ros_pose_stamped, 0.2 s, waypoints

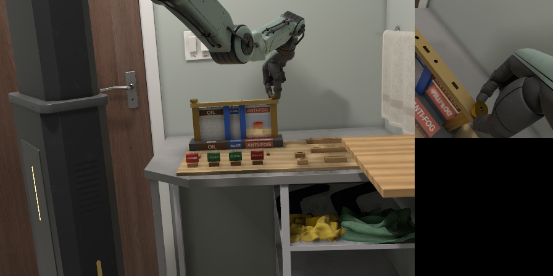R 734 342 198, 1 0 -100, 33 94 0, 9, tips 14 36 149, 25 74 150, 8 54 84, -13 50 75. Base. Camera -390 -937 444, 53 82 -23, 83 -56 -7
pose: {position: {x: 0.7336, y: 0.3416, z: 0.1980}, orientation: {x: 0.170, y: 0.985, z: -0.001, w: 0.005}}
gripper: {position: 0.0087}
thumb: {thumb_x: 0.0145, thumb_y: 0.0359, thumb_z: 0.1488}
index: {index_x: 0.0251, index_y: 0.0739, index_z: 0.1499}
middle: {middle_x: 0.0081, middle_y: 0.0536, middle_z: 0.0842}
ring: {ring_x: -0.0135, ring_y: 0.0504, ring_z: 0.0750}
base: {forward: 0.0000, left: 0.0000, turn_left: 0.000}

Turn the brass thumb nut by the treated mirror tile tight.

pose: {position: {x: 0.7335, y: 0.3413, z: 0.1985}, orientation: {x: 0.171, y: 0.985, z: -0.003, w: -0.003}}
gripper: {position: 0.0133}
thumb: {thumb_x: 0.0219, thumb_y: 0.0319, thumb_z: 0.1490}
index: {index_x: 0.0203, index_y: 0.0791, index_z: 0.1502}
middle: {middle_x: 0.0081, middle_y: 0.0536, middle_z: 0.0835}
ring: {ring_x: -0.0135, ring_y: 0.0504, ring_z: 0.0751}
base: {forward: 0.0000, left: 0.0000, turn_left: -0.001}
